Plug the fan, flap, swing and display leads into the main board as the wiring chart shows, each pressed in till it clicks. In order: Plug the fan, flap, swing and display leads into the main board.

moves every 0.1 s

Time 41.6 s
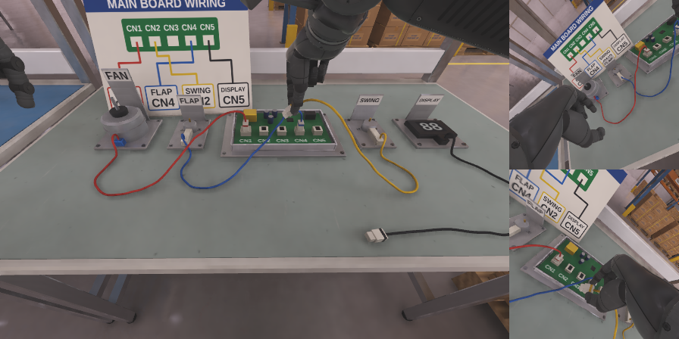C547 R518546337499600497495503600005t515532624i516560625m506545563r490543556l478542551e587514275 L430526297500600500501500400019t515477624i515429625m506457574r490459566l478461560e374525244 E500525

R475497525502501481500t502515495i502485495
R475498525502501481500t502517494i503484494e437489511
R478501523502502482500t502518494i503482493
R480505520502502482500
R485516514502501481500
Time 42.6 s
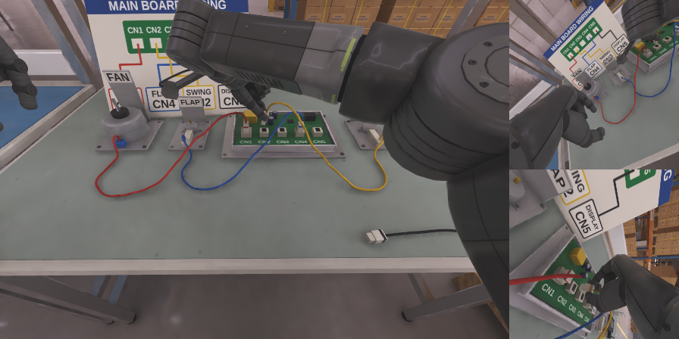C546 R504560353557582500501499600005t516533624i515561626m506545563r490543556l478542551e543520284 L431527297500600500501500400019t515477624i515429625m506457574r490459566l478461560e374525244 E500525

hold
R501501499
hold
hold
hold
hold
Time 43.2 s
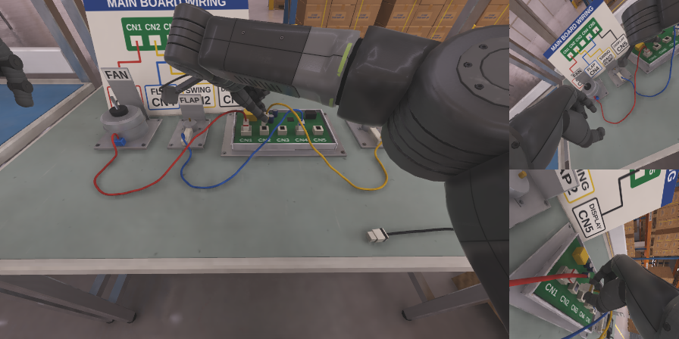C547 R504560352558581500501499600005t516533624i515561626m506545563r490543556l478542551e543520284 L431526297500600500501500400019t515477624i515429625m506457574r490459566l478461560e375524244 E500525

hold
R502499499
hold
hold
hold
R499503498499498494500e492508501
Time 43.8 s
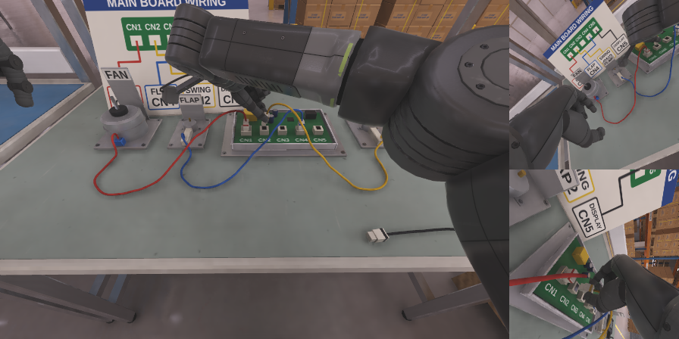C547 R504561352559581501500499600005t516533624i515561626m506545563r490543556l478542551e543520284 L431526297500600500501500400019t515477624i515429625m506457574r490459566l478461560e375524244 E500525

R498506498498495490500e489514503
R498507498498496492500t500508498i502490497e492514503
R501504499i502491497e496511503
R503503498e501509503
R503501498e502506502
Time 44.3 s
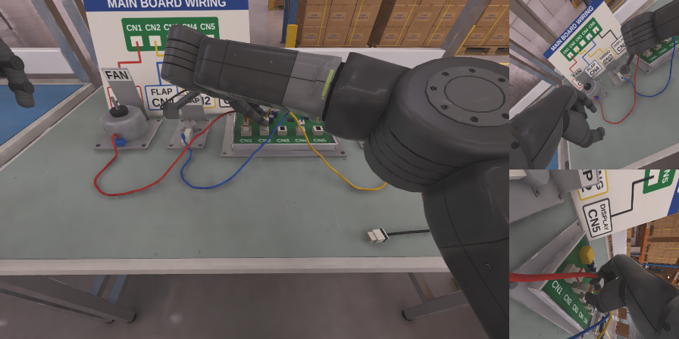C547 R504563352566575502496501600006t515532624i516560625m506545563r490543556l478542551e541526285 L431526297500600500501500400019t515477624i515429625m506457574r490459566l478461560e375524244 E500525

hold
R501502499t501509497i501491497
Rt501511497i501489496
Rt502513496i502487495
R501501499t502514496i502485495
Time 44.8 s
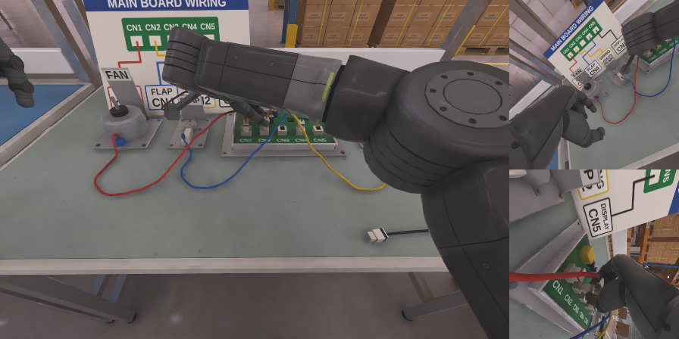C547 R504564352566575502496501600005t514533624i516560625m506545563r490543556l478542551e541527286 L431526297500600500501500400019t515477624i515429625m506457574r490459566l478461560e375525244 E500525

Rt503516495i503483494
R501500499500500501500t503517495
R501499499500500508500t503515496i502485495
R502499499500500516500t503513496i502486495
R503499498500500520500i502487496
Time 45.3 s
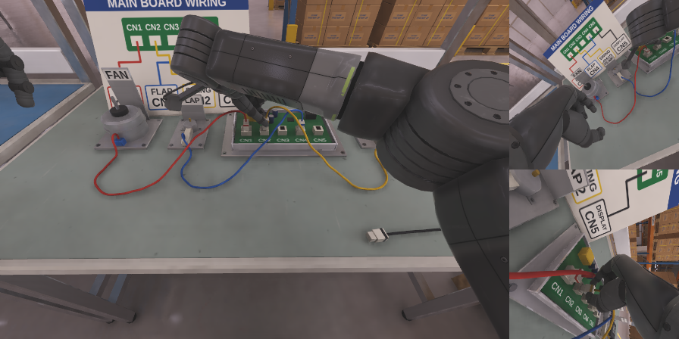C547 R504564352558582502496500600005t514533624i516560625m506545563r490543556l478542551e546527287 L431526297500600500501500400019t515477624i515429625m506457574r490459566l478461560e375525244 E500525

R502499498500500520500t504512496i502488496
R502499499500500520500t504511497
R502499499500500521500i502488496
R503499499499500521500
R504499499500500520500t502511497i502489497
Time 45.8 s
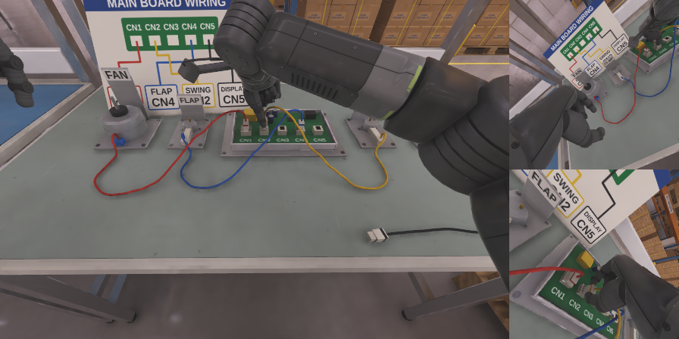C547 R504564352522598501496499600005t516532624i516560625m506545563r490543556l478542551e561530288 L430526297500600500501500400019t515477624i515429625m506457574r490459566l478461560e374525244 E500525

R503499499500500513500
hold
hold
Rt501509497i501490497
Rt501510497i501489496
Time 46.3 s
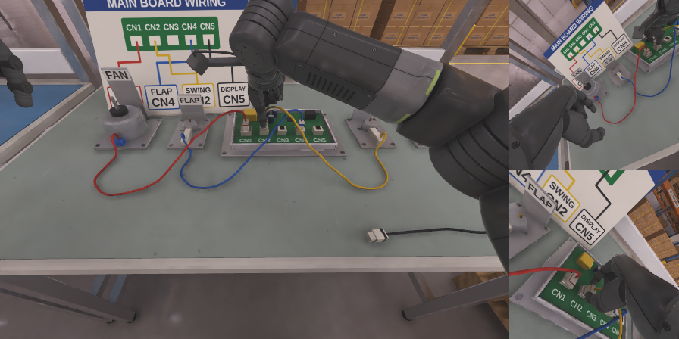C547 R504564352514599501496499600005t516532624i516560625m506545563r490543556l478542551e566532288 L430526297500600500501500400019t515477624i515429625m506457574r490459566l478461560e374525244 E500525

Rt502514496i502486495
R501500499500501500500t503525491i504476490m500500501r500500501
R501501499500502500500t503522492i504479492e497498500
R501502498500502500500t504524491i503476490m500499500
R500503498500502500500t503528488i501473487m500500499r500500499
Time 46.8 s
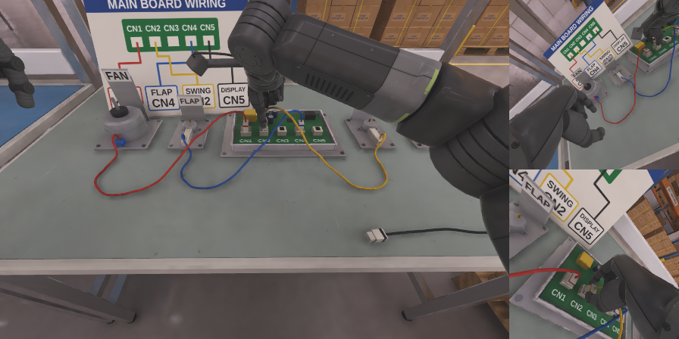C546 R504564352514599501499499600004t515533624i518560626m506545564r490543557l478542551e565531288 L430526297500600500501500400019t515477624i515429625m506457574r490459566l478461560e374525244 E500525

R501505499t504531486i504469484
R502507498t504534484i507466482
R502508498t505535483i508465481
R502510498
R503511498
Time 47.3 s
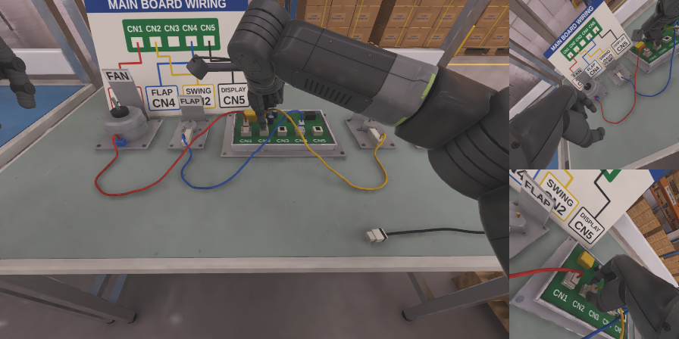C546 R503565352514599502500498600003t515534624i516560625m506545563r490543556l478541551e566532288 L431527297500600500501500400019t515477624i515429625m506457574r490459566l478461560e374525244 E500525

R503512498
R503512498
hold
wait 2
R502504498499500500500t502519493i503481492
R501500499t500501500i500499500
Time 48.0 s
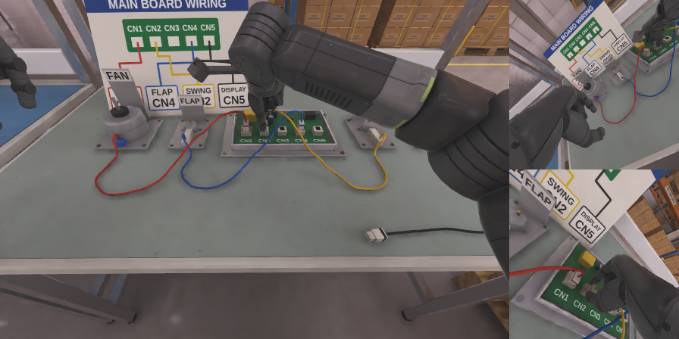C546 R504566352514599502500498600003t515534624i515560625m506545563r490543556l478541551e566533288 L431527297500600500501500400019t515477624i515429625m506457574r490459566l478461560e375525244 E500525

R501499499500500500500t500499500i500501500
Rt500499500i500501500
R502498498t500499500i500502500
R502494499t501498500i500502500
R502485499500500503500t500491500i499508500m500499504r500500503l500499501
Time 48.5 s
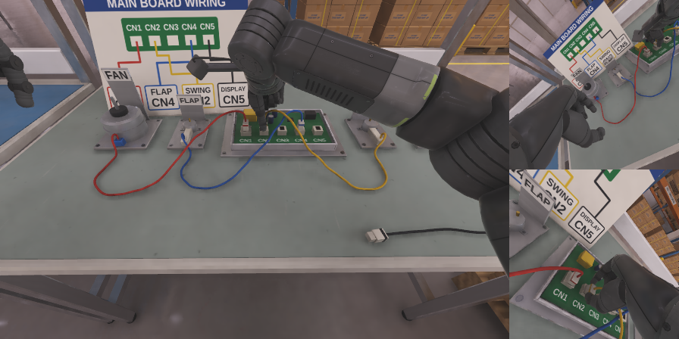C547 R504565352513599502500498600009t515531624i515564626m506545563r490543556l478541551e566532288 L431526297500600500501500400019t515477624i515429625m506457574r490459566l478461560e374525244 E500525

R502476498499500506500r500499504l501498505
R509465492499499510500t500494500i500505500m500499508r500497505l500499504e516488494
R517459484499498514500m500500505r500498505l500499503
R528470473499497516500m500501504r500500504l500500502
R536488464498497516500m500500502r500501503
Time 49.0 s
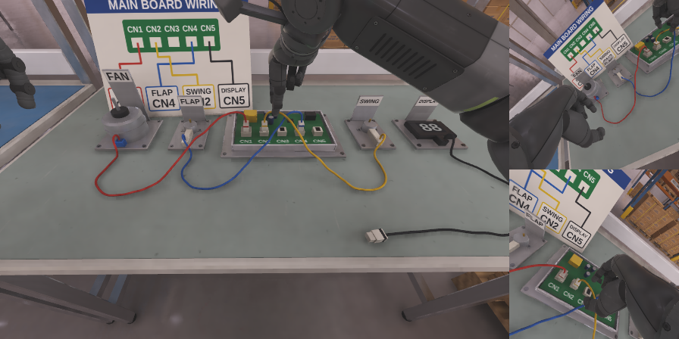C546 R511550344491600501497499600019t515523624i515571626m507544571r490541563l478540556e579529285 L431527297500600500501500400019t515477624i515429625m506457574r490459566l478461560e374525244 E500525

R539500460498498515500m500500502r500500502l501500502
R539504458498498514500m500500502r500500502
R539506457498498514500m500500502l500500502e557522467
R540506457498497513500r500500501l500500502
R540506457498497513500
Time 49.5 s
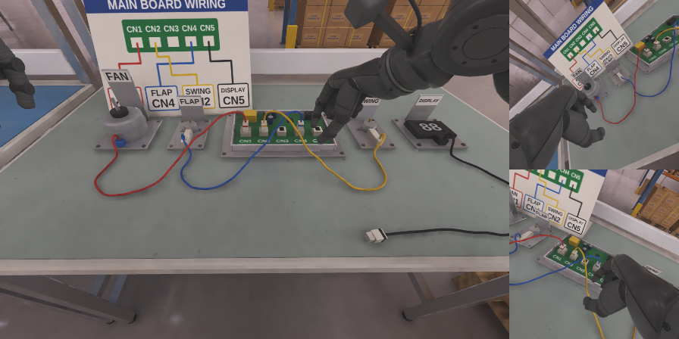C546 R530552322467594498493500600019t515523624i515571626m507544574r490541566l478539559e610540269 L430527297500600500501500400019t515477624i515429625m506457574r490459566l478461560e374525244 E500525

R539506458498498514500
R539506458498498514500
R539506458498497513500
R539507458498497513500
R539508458497497514500
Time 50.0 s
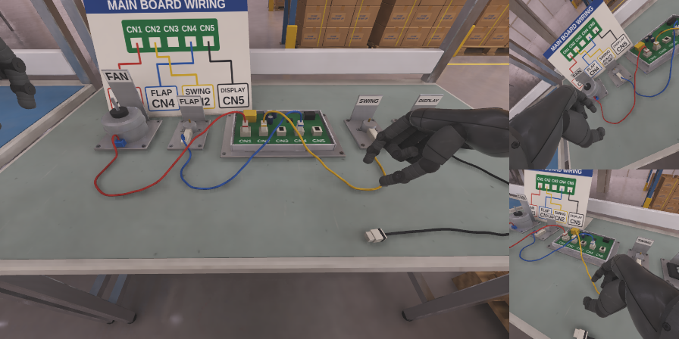C546 R550555300445583494489500599019t515523624i515571626m507544574r490541566l478539560e632549237 L430527297500600500501500400019t515477624i515429625m506457574r490459566l478461560e374525244 E500525

R537511458497497514500
R533515461498497514500
R521522472499498511500e501488434
R508529483499499509500e497494462
R499526493499499506500
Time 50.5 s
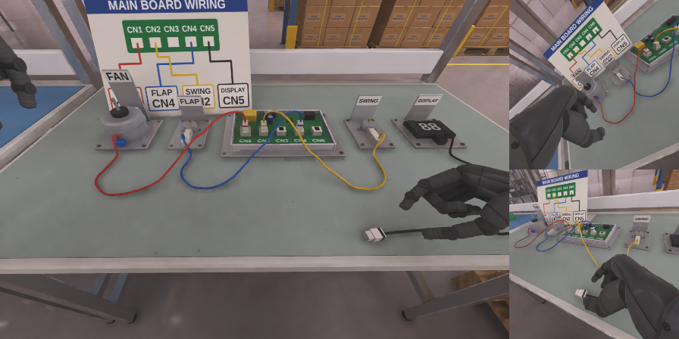C546 R560566286430570490486500599019t515523624i515571626m507544574r490541566l478539560e636545200 L430527298500600500501500400019t515477624i515429625m506457574r490459566l478461560e374525245 E500525

R498517497
R498507498
R499502498500500500500
hold
hold
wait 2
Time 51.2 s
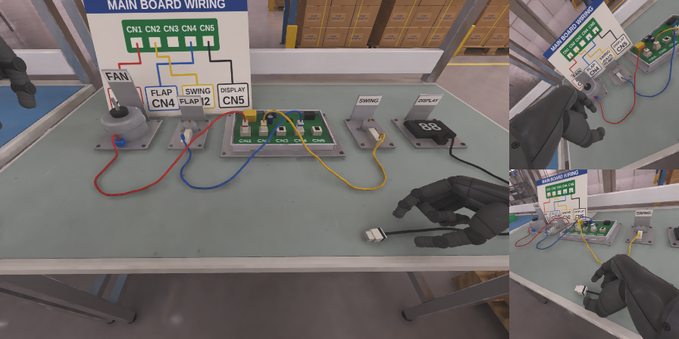C546 R560569285429569489485500599019t515523624i515571626m507544574r490541566l478539560e636544198 L430527297500600500501500400019t515477624i515429625m506457574r490459566l478461560e374525244 E500525

R499499500
hold
hold
hold
R496502500t500501500i500497499
R492507501t501508499i501491498m500500499r500500499l501500499
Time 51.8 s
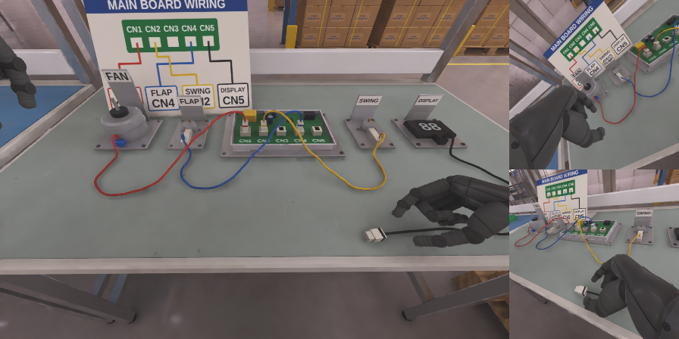C546 R559569286429569489485500599019t515523624i515570625m507544574r490541566l478539560e636544199 L430527297500600500501500400019t515477624i515429625m506457574r490459566l478461560e374525245 E500525

R489511501t500502500i500498500m500500501r500499500l501500500
R488512501t500505499i500495499m499500500
R489511500t501513497i502488497m500500498r500500498l500500498
R492508499t500498501i500502501m500500501r500500501l500500501
R495505499m500500501r500500501l500500501
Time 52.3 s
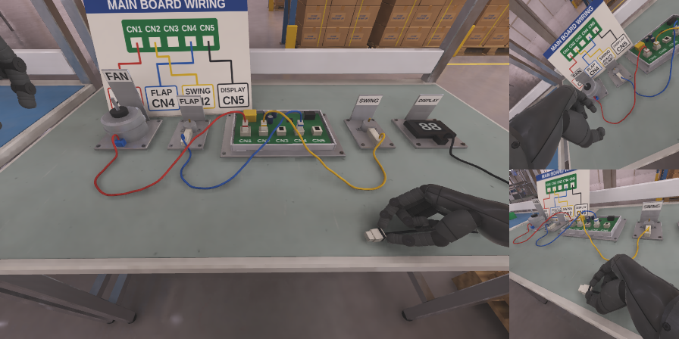C546 R554575286429569489485500599002t516534622i517559623m506544572r490540565l479539558e637545203 L430527297500600500501500400019t515477624i515429625m506457574r490459566l478461560e374525244 E500525

R497504499t499491502i498510502
R498502499
Ri499501500
hold
hold
Rt500504500i500496500
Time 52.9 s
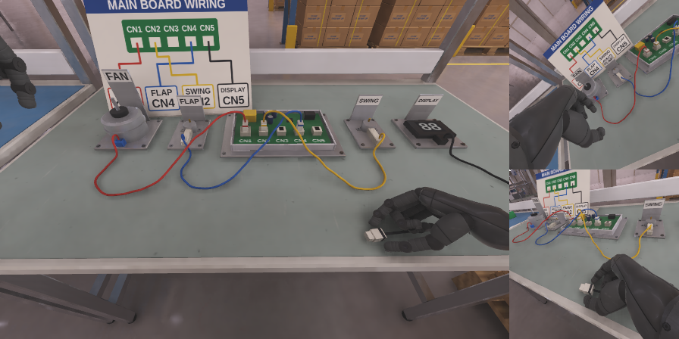C546 R553576286429569489485500599016t515525625i515568626m506544574r490540566l479539560e637545203 L430527297500600500501500400019t515477624i515429625m506457574r490459566l478461560e374525244 E500525

R499499500t500506500i500494500
R498499499t500506500i501494500
R498498499t500505500i501493500
Rt500505500i501494500
Rt500501499i500497499
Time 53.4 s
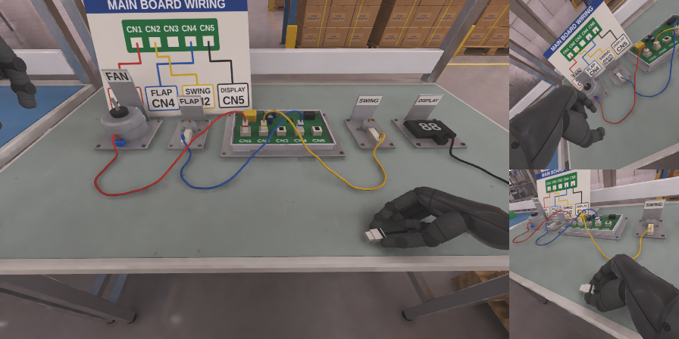C546 R552576286429569489485500599006t515531625i516561626m506544574r490540566l479539560e637545203 L430527297500600500501500400019t515477624i515429625m506457574r490459566l478461560e374525244 E500525

Rt501508497i501492497m500500499r500500499l500500499
Rt501515494i502485494m500500497r500500497l500500497
R499498500t502520493i503482493l501500497
R498491503500500496500m500500497r500500497
R497481507501501492500t502518494m500500497r500500497l501501498
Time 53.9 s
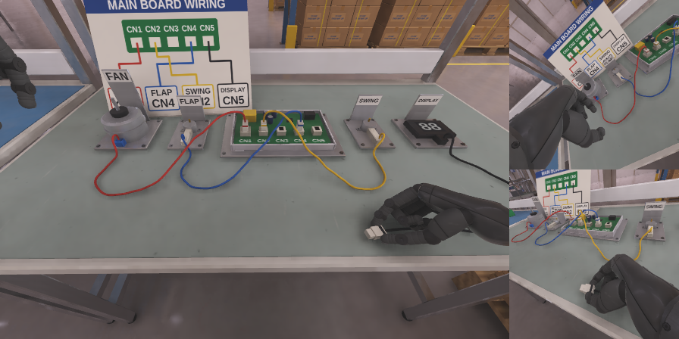C546 R552574287431572489485501599004t515533624i516560625m506544571r490540563l479539557e637546205 L430527297500600500501500400019t515477624i515429625m506457574r490459566l478461560e374525245 E500525

R495469512501501487500m500500497l500500498
R494461516501502483500m500500497r500500497l500500498
R493456519502502481500m500500497r500500497l500500498
R493457520502502481500e485498571
R492463522501502481500m500500497r500501497l500501498
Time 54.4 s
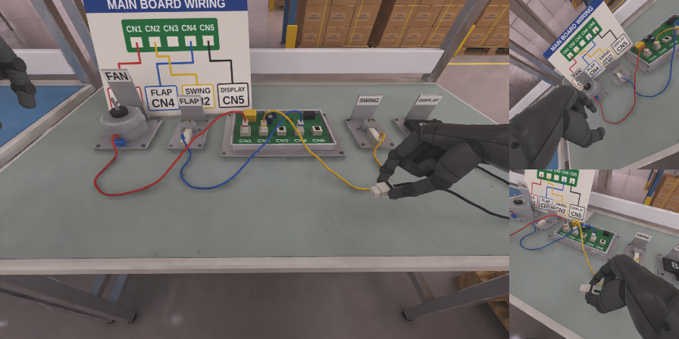C546 R550555297456589494489502599004t515533624i516560625m506544566r490540559l479540554e634549232 L430527297500600500501500400019t515477624i515429625m506457574r490459566l478461560e374525244 E500525

R491469525501502481500
R489477530501502481500m500500497l500501498
R488485536502502480500
R487492540502501480500m500501498r499501499l500501499
R487496542501501481500
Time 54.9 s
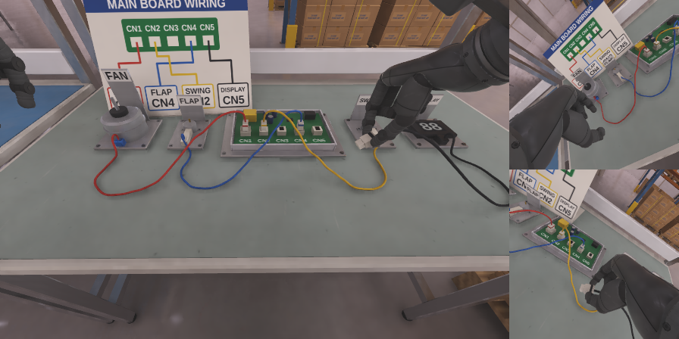C546 R546546313485599497493502600004t515533624i516560625m507544563r490541557l478541551e617539262 L430527297500600500501500400019t515477624i515429625m506457574r490459566l478461560e374525244 E500525

R488498542501502481500e463481533
R488499543502502481500r500502499e461480529
R488499543502501481500e460482526
R488499543502501480500e457483524
R488501543502502480500
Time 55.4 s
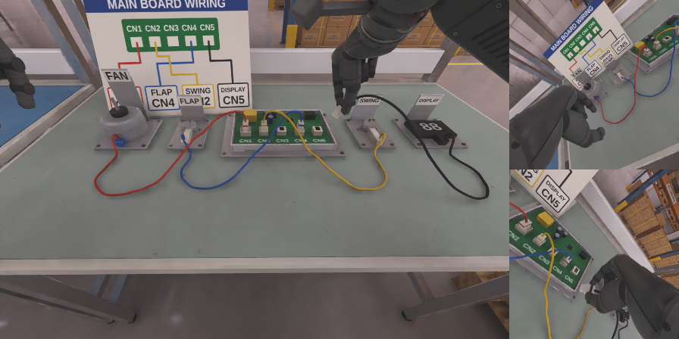C546 R540545338523597498498503600005t515533624i516560625m507545562r490543556l478542551e596529277 L430527297500600500501500400019t515477624i515429625m506457574r490459566l478461560e374525244 E500525

R488503541503502481500
R491512534503501481500
R493522527502501481500
R496530516501501483500
R498532507502501486500
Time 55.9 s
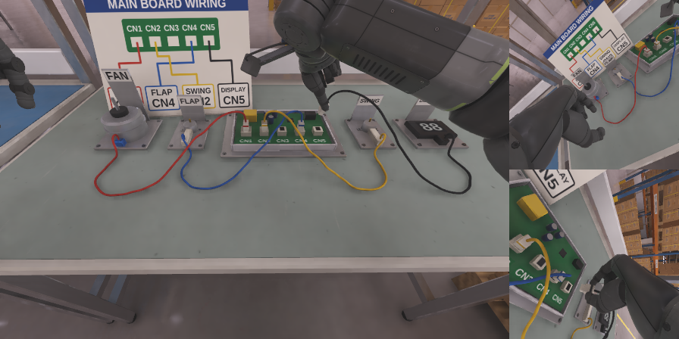C546 R537553352550587499501500600005t515533624i516560625m507545562r490543556l478542551e577528284 L430527297500600500501500400019t515477624i515429625m506457574r490459566l478461560e374525244 E500525

R500526501502500490500
R500517499501500494500e496505502
R501507499
R500502499
hold
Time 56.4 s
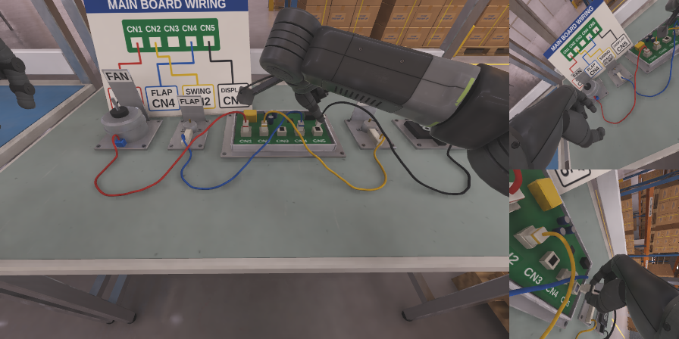C546 R537561353558581500502499600005t515533624i516560625m507545562r490543556l478542551e575530286 L430527297500600500501500400019t515477624i515429625m506457574r490459566l478461560e374525244 E500525

hold
hold
hold
R502499499
R503499499
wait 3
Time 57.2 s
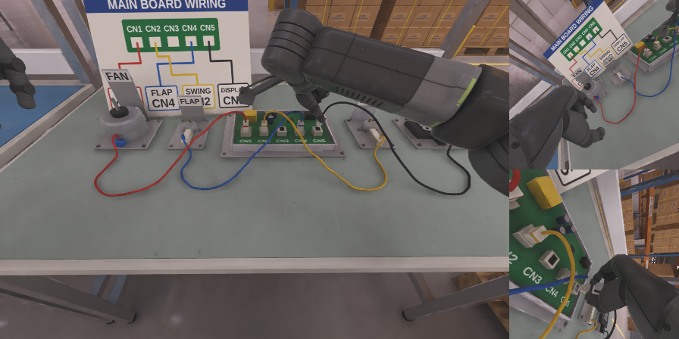C546 R537561353558581500501499600005t515533624i516560625m507545562r490543556l478542551e575530286 L430527297500600500501500400019t515477624i515429625m506457574r490459566l478461560e374525244 E500525

R500502498501499498500
R500506497502498496500
R500507497
R501504498501499499500
R502502499
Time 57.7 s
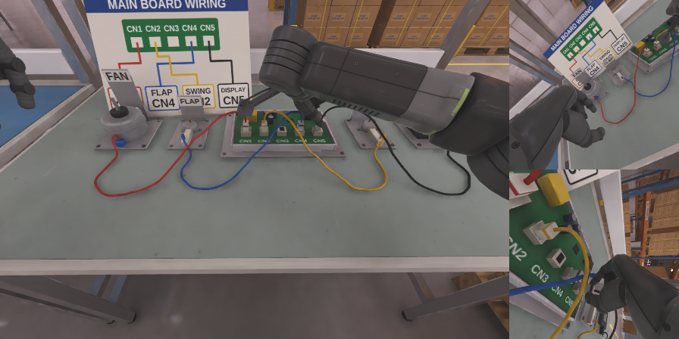C546 R537564352561579503499496600005t515533624i516560625m507545562r490543556l478542551e576532286 L430527297500600500501500400019t515477624i515429625m506457574r490459566l478461560e374525244 E500525

R503501499
R502501499
R501502499
hold
hold
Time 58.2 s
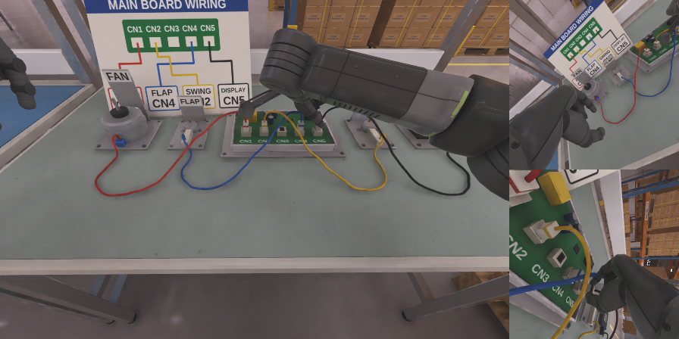C546 R537564353561579504499496600005t514533624i516560625m507545562r490543556l478542551e576532286 L430527297500600500501500400019t515477624i515429625m506457574r490459566l478461560e374525244 E500525

Rt504518494
hold
R501501499499500501500t504516495i502484494
R502500499499500507500t504514496i502485495
R502499499500500514500t504513496i502487495
R503499499500500518500t503512497i502488496
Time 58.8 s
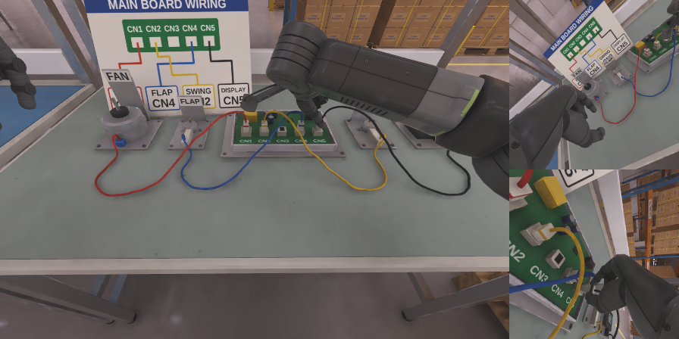C546 R537564353554584503499497600005t515533624i516560625m507545562r490543556l478542551e579533285 L430527297500600500501500400019t515477624i515429625m506457574r490459566l478461560e374525244 E500525

R502500499500500518500
R502500499500500518500t503511497i502489496
R502500499499500519500e519508494
R503499499499500519500
R503499499500500518500t502511497i501490497
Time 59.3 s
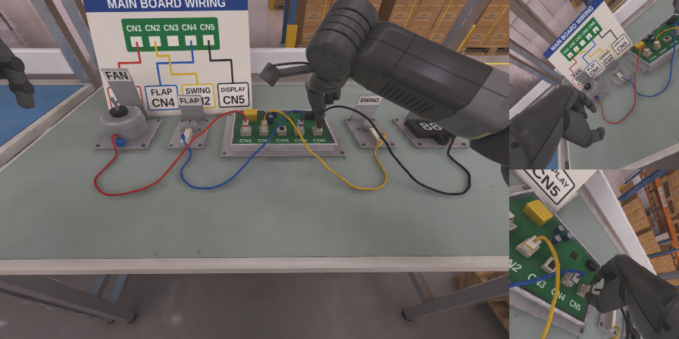C547 R537564352524597502500498600005t516532624i516560625m507545562r490543556l478542551e589537282 L430526297500600500501500400019t515477624i515429625m506457574r490459566l478461560e374525244 E500525

R502499499500500512500
Rt502510497
hold
hold
hold
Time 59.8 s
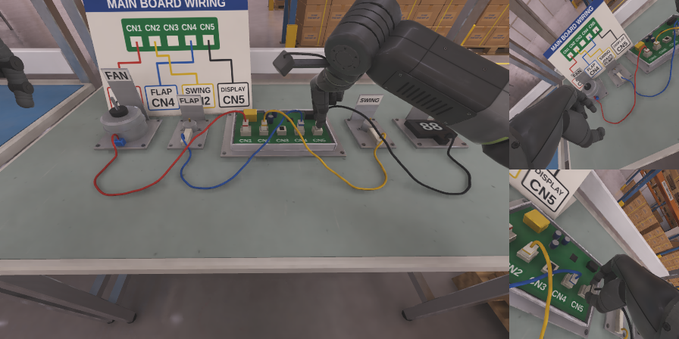C547 R537564352514599502501498600005t516532624i516560625m507545562r490543556l478542551e592539281 L430526297500600500501500400019t515477624i515429625m506457574r490459566l478461560e374525244 E500525

R501500499t502514496i502486495m500500501r500500501
R501501499t504525490i505475489m500500502l501499501
R501502498t505535483i507466482
R501503498500499500500t505535483m500500501
R501505499t504534483i507466481m500500499r500500499l500501499
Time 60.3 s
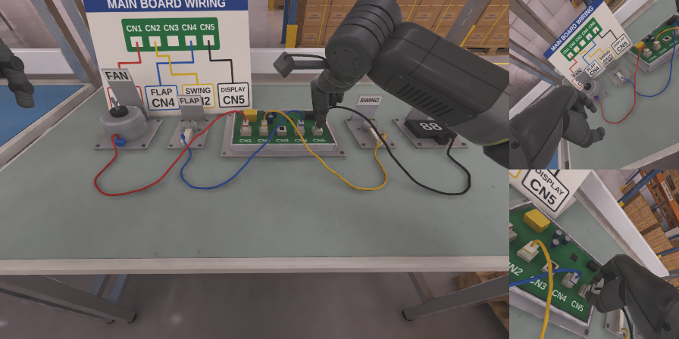C547 R537565352514599503500497600003t516534624i516560625m507545564r490543557l479541552e592539281 L430526297500600500501500400019t515477624i515429625m506457574r490459566l478461560e374525244 E500525

R501506498t504534483i507465481
R502508498
R502510498
R502511498
R503512498
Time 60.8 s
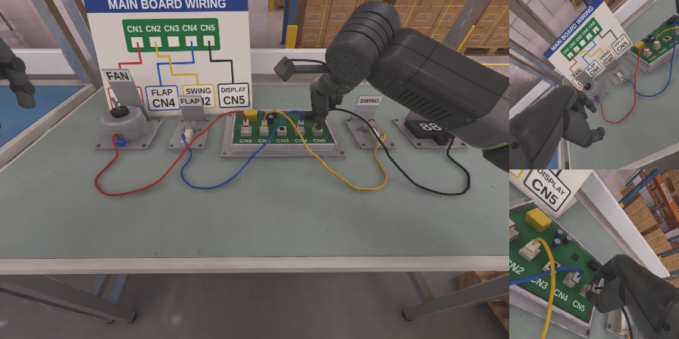C546 R537566353514599504500496600003t515535623i516560625m507545563r490543556l478542551e593540281 L430527297500600500501500400019t515477624i515429625m506457574r490459566l478461560e374525244 E500525

R503512498
hold
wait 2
R502504498499500500500t504530486i506468484m500500501r500500501l500500501
R501500498t502515495i503483493m500499505r500498503
R500499499500500500500t500496500i500502499m500499509r500498505l501499504
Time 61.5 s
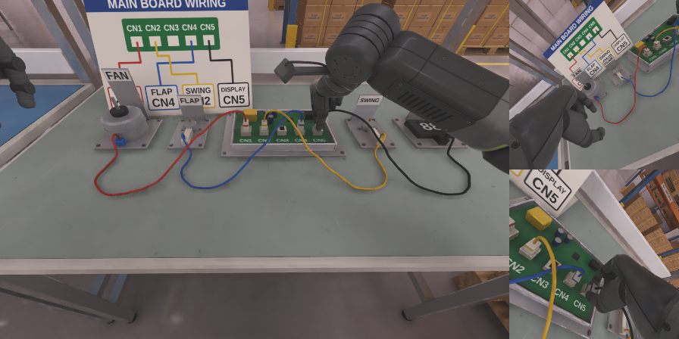C546 R537566352513599504499497600003t515535623i516561625m507545564r490543556l478542551e593540281 L430527297500600500501500400019t515477624i515429625m506457574r490459566l478461560e374525244 E500525

R501498498t500489501i499509500m500499506r500498508l501498505
R501497498t500488501i499511501m499500504r500499507
R501494499i499509501m499500504
R501488499t500497500i500503500l500500502
R501480499i500499500r500500501
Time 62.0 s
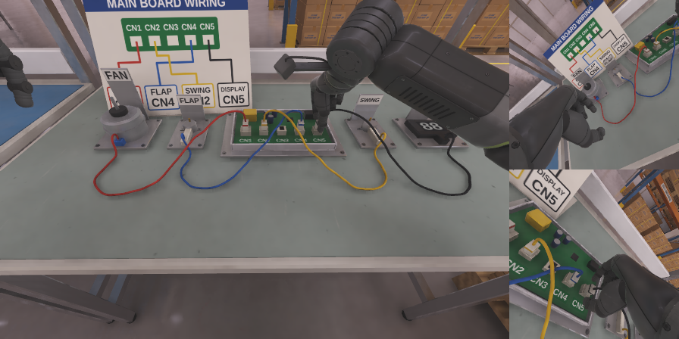C547 R537564352514599503500497600020t515522624i515572626m506543573r490540565l479540557e593539281 L430526297500600500501500400019t515477624i515429625m506457574r490459566l478461560e374525244 E500525

R501469497t500501500m500500501l500500502e496484499
R503460493e496478498
R507458487l500499501e500478495
R510460480
R514465474
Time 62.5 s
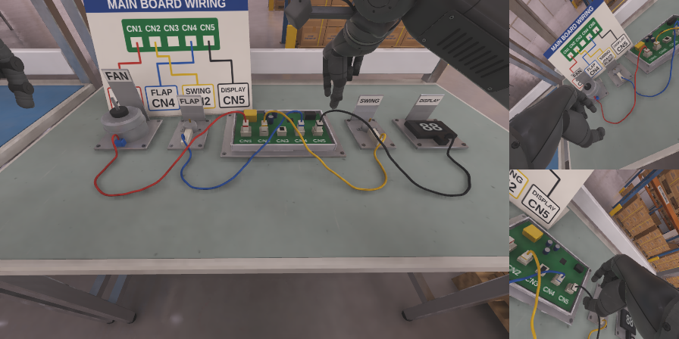C546 R540546347514599504500496600019t515523624i515571626m506543574r490540566l478539559e593530279 L430527297500600500501500400019t515477624i515429625m506457574r490459566l478461560e374525244 E500525

R516472470
R516477471
R514481474
R510486480
R507490486
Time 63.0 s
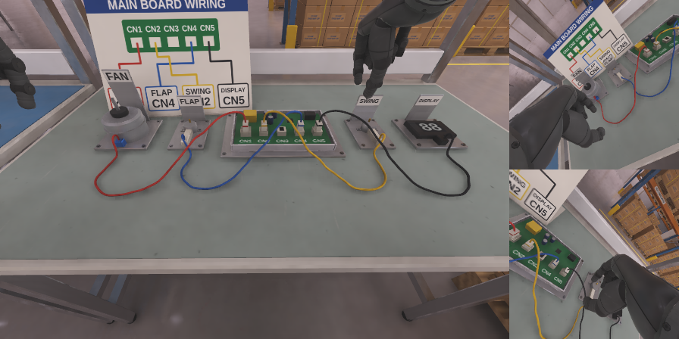C546 R546534334513599504499496600019t515523624i515571626m506543574r490540566l478539559e600526273 L430527297500600500501500400019t515477624i515429625m506457574r490459566l478461560e374525244 E500525

R504495493
hold
hold
hold
hold
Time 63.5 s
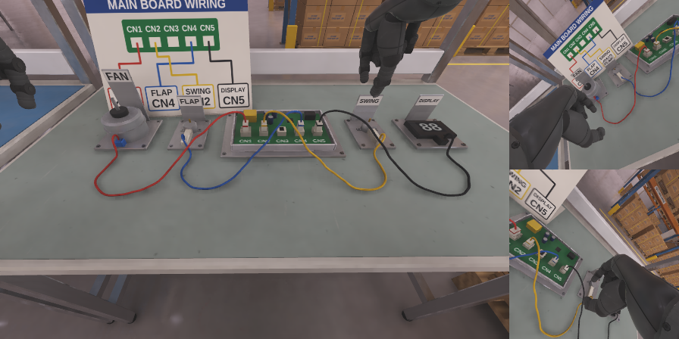C546 R547533332514599504499496600019t515523624i515571626m506543574r490540566l478539559e601525272 L430527297500600500501500400019t515477624i515429625m506457574r490459566l478461560e374525244 E500525

R500499499
hold
R500499499
hold
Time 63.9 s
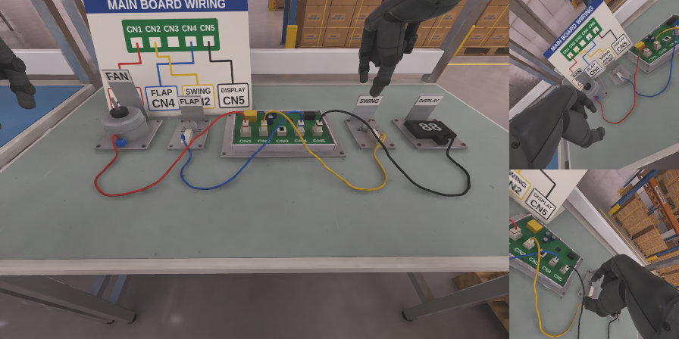C546 R547533332514599503499497600019t515523624i515571626m506543574r490540566l478539559e601525272 L430527297500600500501500400019t515477624i515429625m506457574r490459566l478461560e374525244 E500525

hold
hold
hold
hold
hold
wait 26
done
